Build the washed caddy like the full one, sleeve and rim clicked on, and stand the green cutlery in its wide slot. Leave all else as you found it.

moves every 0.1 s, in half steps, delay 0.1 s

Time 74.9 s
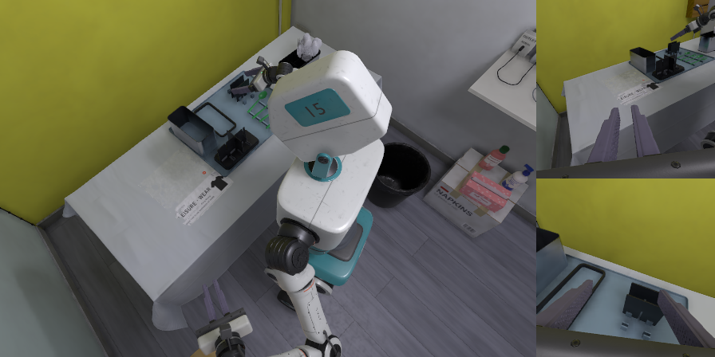C562 R465778523430558542552501586110e583754475 L455742292462544581591500542020e536762250

R509530544502528499500
R505526527503520501500
R504514514
R502506503500504500500
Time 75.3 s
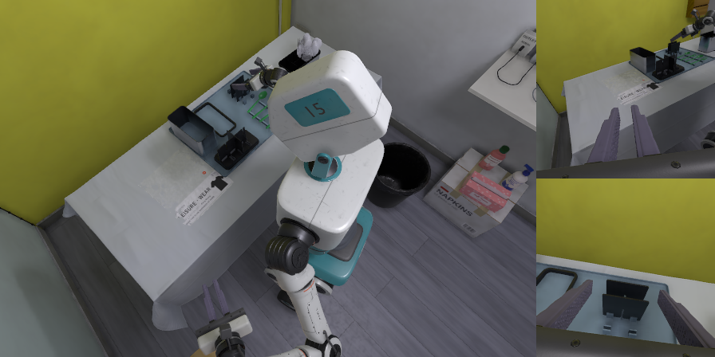C562 R467784531439557555567500574110e579759472 L455742292462544581591500542020e536762250

hold
hold
R495512503
R493526507
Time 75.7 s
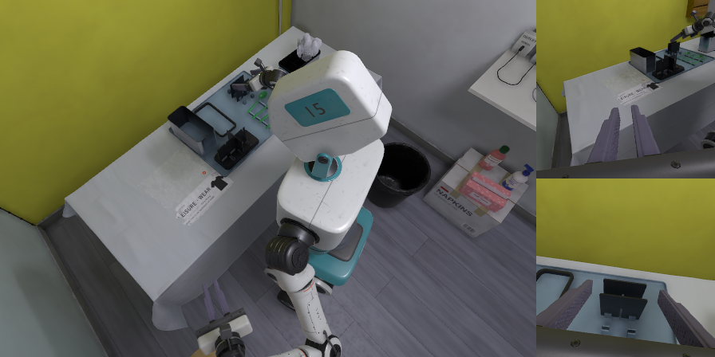C562 R467784531439557555568500574110e578760472 L455742292462544581591500542020e536762250

R491534508
R491534508
R491530508
R493526507
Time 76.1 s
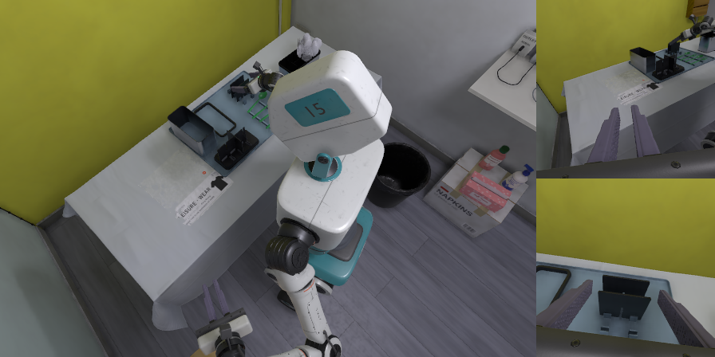C562 R465791533439557555567500574110e575762470 L455742292462544581591500542020e536762250

hold
R498504501
R500500500
R500500500500500500493
hold
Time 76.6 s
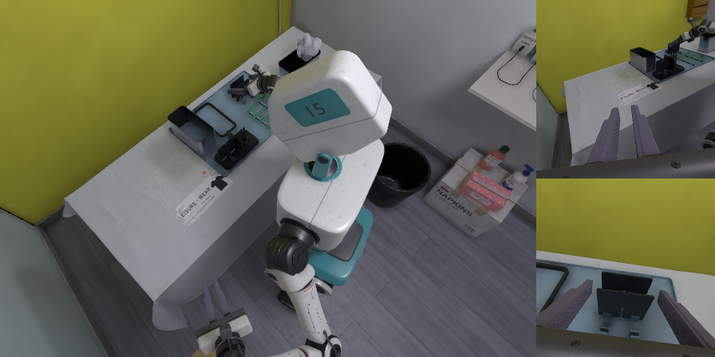C562 R464794534439557555567500574110e575763470 L455742292462544581591500542020e536762250

hold
hold
R500500500500500500493
hold
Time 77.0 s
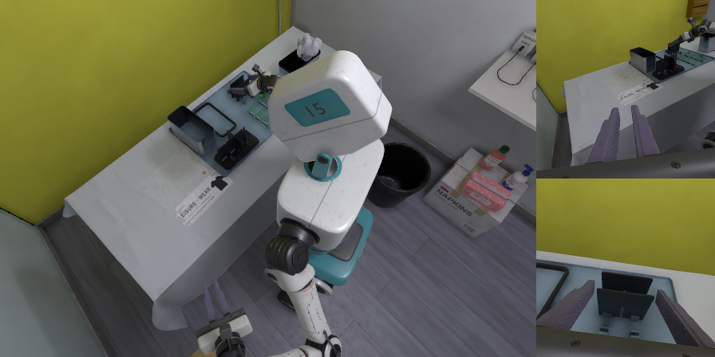C562 R464794534439557555567500574096e575763470 L455742292462544581591500542020e536762250

R500500500500500500493
hold
R500500500500500500493
hold
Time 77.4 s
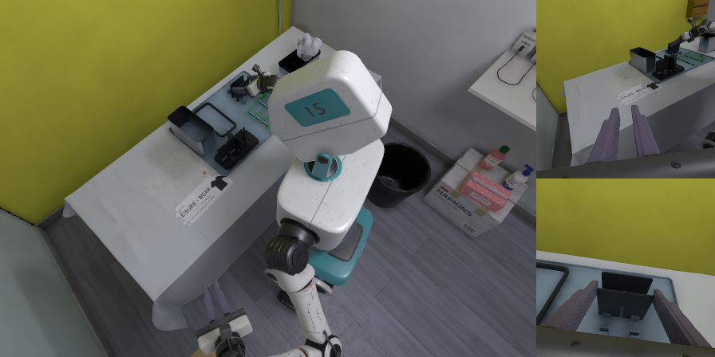C562 R464794534439557555567500574091e575763470 L455742292462544581591500542020e536762250

R500490500
R500472500
R498454497500496500500
R496444490500486500500
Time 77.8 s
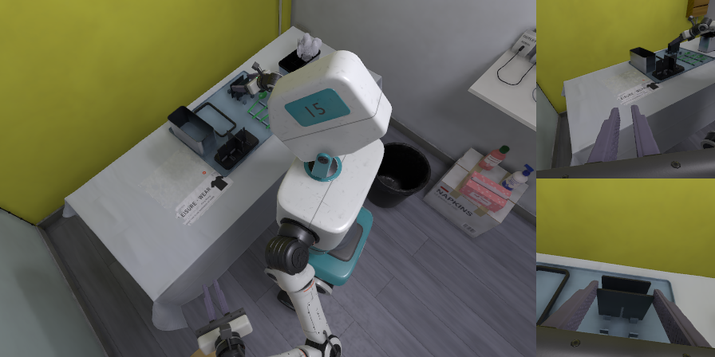C562 R464790534439557555567500574091e575762470 L455742292462544581591500542020e536762250

R493440478500474500500
R491438459500466500500
R487442442500464500500
R486448433500462500500
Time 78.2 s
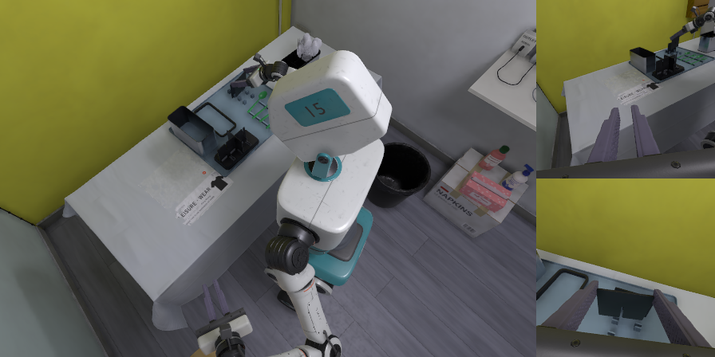C562 R462775525428557540548500588091e581752476 L455742292462544581591500542020e536762250

R485458427500462500500
R484464422500462500500
R485468420497462499500
R487472419497462499500
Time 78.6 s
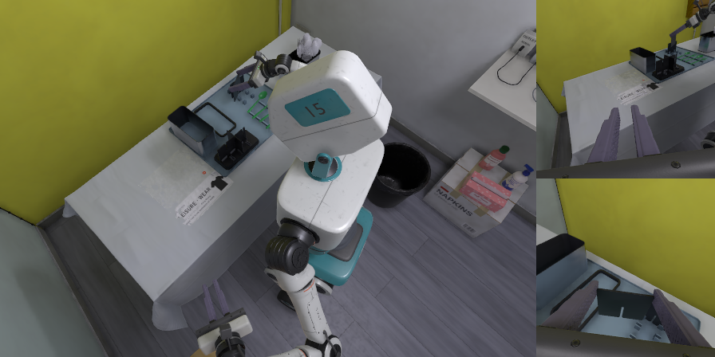C562 R459767509420557518522500598091e583746479 L455742292462544581591500542020e536762250

R486476417500462500500
R486480417500462500500
R486482414500462500500
R488484413500464500500
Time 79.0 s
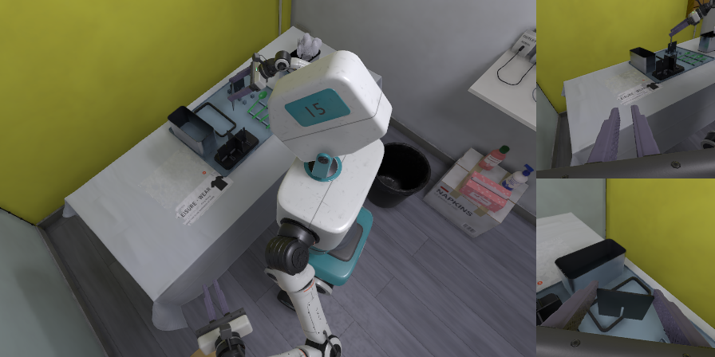C562 R456763493418558497497500600091e582745480 L455742292462544581591500542020e536762250

R488484413498464501500
R489488415498462501500
R489490415500462500500
R489492415500462500500
